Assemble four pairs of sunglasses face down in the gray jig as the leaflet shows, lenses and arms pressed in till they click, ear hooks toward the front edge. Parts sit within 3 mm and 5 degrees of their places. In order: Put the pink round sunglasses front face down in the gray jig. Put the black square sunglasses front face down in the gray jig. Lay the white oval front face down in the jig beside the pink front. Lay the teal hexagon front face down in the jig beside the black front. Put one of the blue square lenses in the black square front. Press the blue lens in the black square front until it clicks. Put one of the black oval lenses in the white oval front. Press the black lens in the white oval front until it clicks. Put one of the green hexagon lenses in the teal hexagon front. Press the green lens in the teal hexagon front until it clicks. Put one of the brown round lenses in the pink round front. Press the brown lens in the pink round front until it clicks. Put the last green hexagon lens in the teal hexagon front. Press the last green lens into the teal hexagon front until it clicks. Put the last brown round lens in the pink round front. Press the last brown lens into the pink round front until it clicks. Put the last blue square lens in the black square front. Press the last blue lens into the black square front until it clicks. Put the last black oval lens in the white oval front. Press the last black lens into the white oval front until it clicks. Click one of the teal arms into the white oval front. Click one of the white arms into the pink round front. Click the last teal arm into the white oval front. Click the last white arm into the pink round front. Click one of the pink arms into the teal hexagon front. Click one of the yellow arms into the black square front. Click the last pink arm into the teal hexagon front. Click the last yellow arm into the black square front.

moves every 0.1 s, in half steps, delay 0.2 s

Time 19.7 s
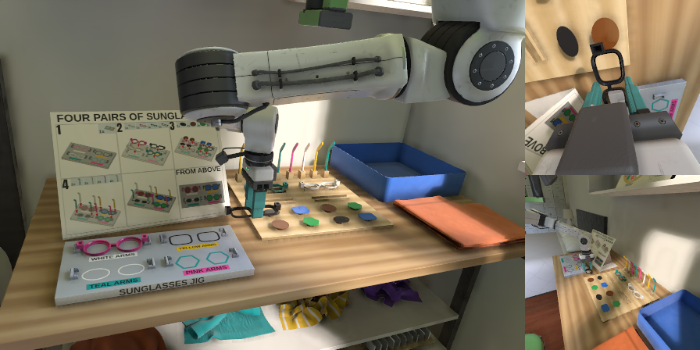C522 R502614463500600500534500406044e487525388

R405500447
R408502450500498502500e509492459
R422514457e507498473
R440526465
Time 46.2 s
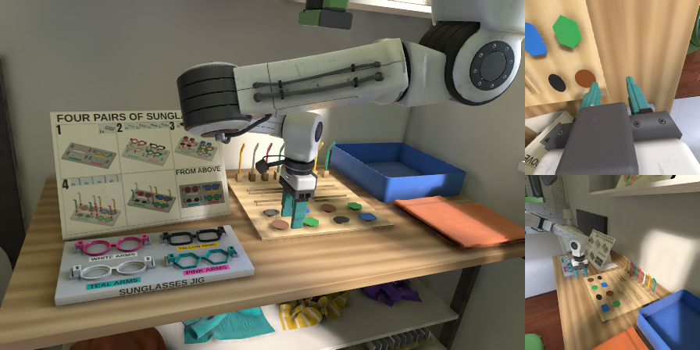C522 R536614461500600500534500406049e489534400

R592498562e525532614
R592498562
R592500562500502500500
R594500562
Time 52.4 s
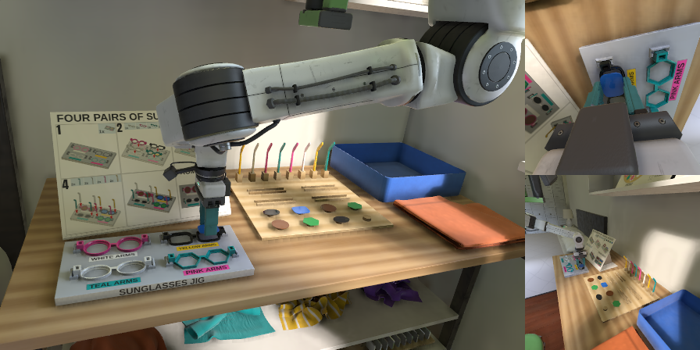C522 R481620451500600500536500407039e491529375

R500500500
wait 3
R502504500
R502510498
R500512498
R500512500
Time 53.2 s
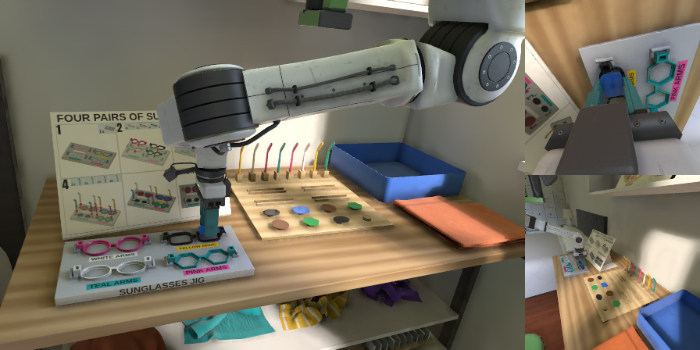C522 R481621450500600500536500407039e491530375

R500510500
R500506500
R500502500
hold
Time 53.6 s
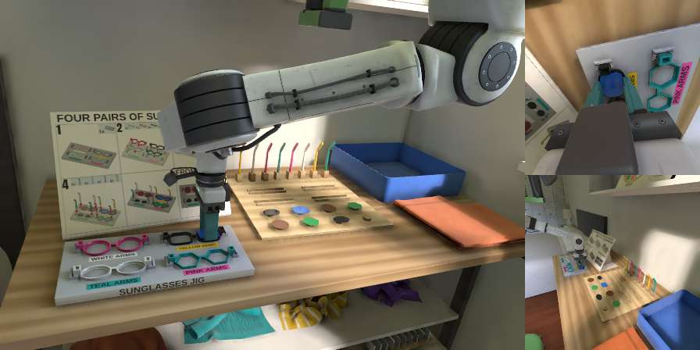C522 R481623450500600500536500407039e491531376

hold
R500502500500500500510
hold
hold
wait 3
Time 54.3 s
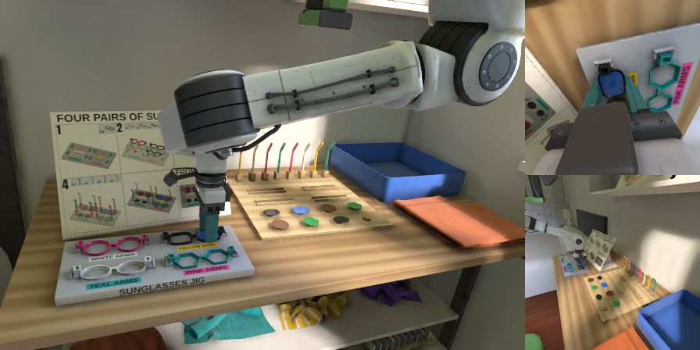C522 R481623450500600500536500407049e491532375

R499498508
R492494521
R489494529
R488500532
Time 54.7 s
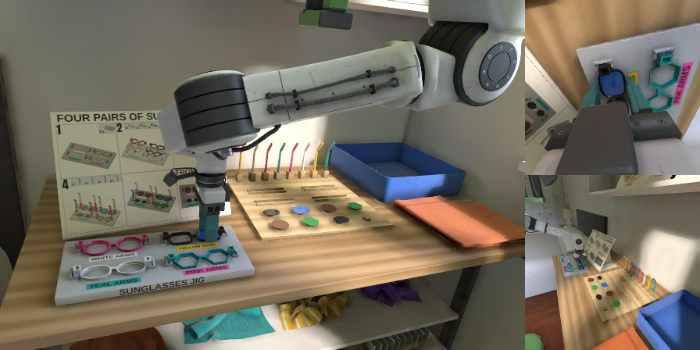C522 R480623452500600500536500407049e491532377

R491508523
R495512511
R498514502
R500518500
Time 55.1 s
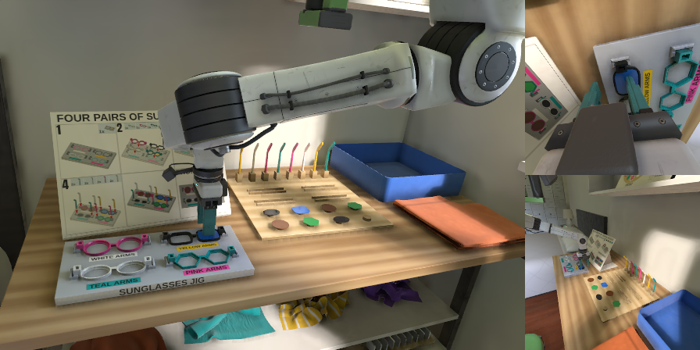C522 R478624457501600499536499407049e490533382

R500520500
hold
hold
R500498502504500502493
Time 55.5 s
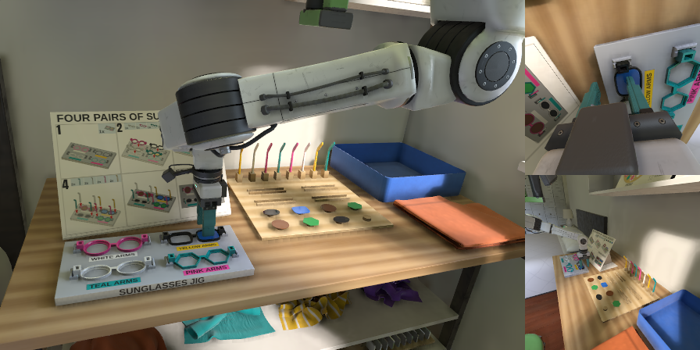C522 R478624457501600498536498407050e490533383

R504478502e498482486
R521452510e495468489
R546440517e493464495
R573460526e493478511
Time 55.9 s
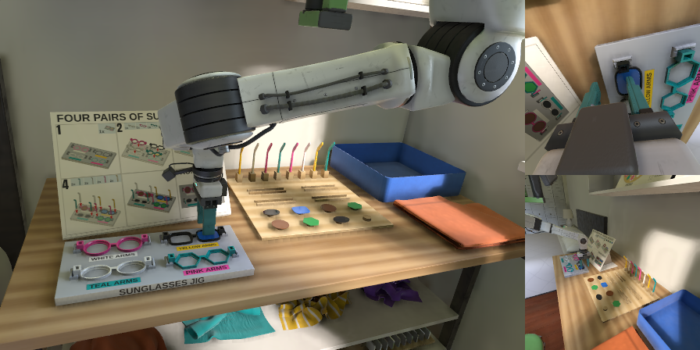C522 R479621457500600500536499407049e489530382

R590484532500502500500
R601498535
R603500534
R601500535
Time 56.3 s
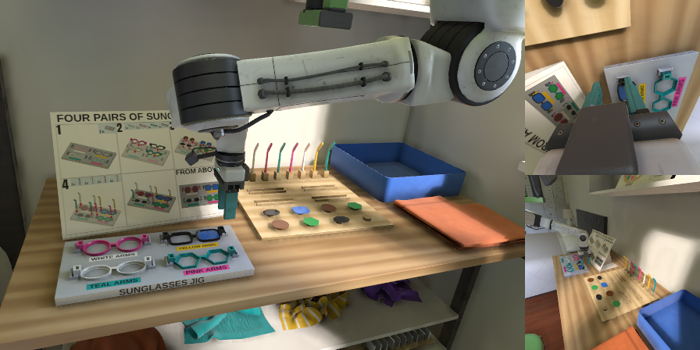C522 R496614463500600501535501406043e488528386

R601500535500502500500e497512561
R601500535
R601500535
R601498535
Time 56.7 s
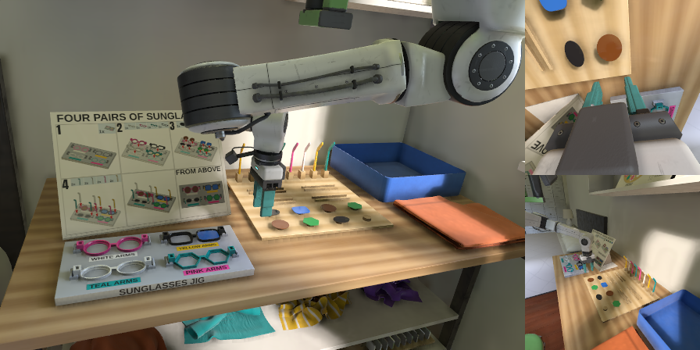C522 R518614470500600501535501406043e488532399

R601498535500502498500
R601500535
R601500535500502500500e525524594
R601500535
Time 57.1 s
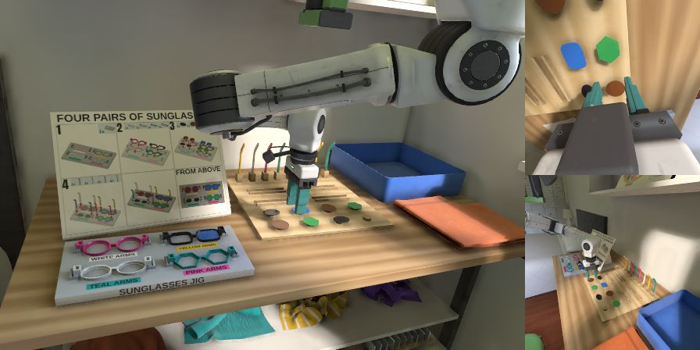C522 R540614477500600500534500406043e491538416

R598502533
R586512528
R569522524500502500500
R538526514
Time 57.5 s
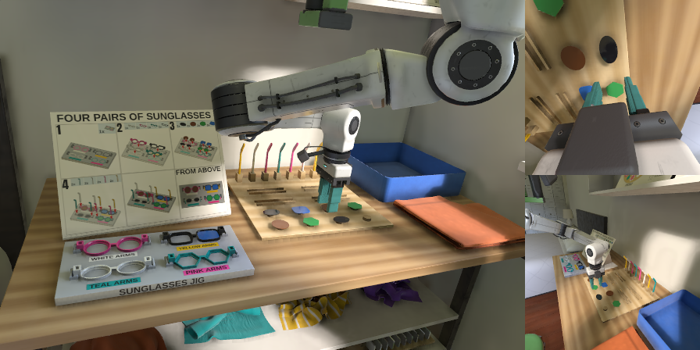C522 R561615484500600500533500406043e499544435

R515522504
R502514500
R500508500
hold
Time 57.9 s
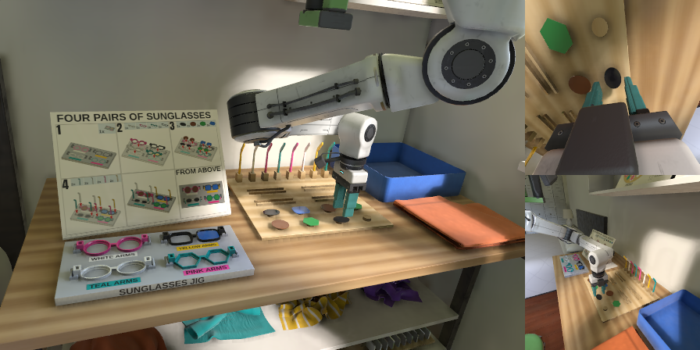C522 R569620487500600500533500405043e503547439

hold
hold
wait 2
R500510500
R500520500
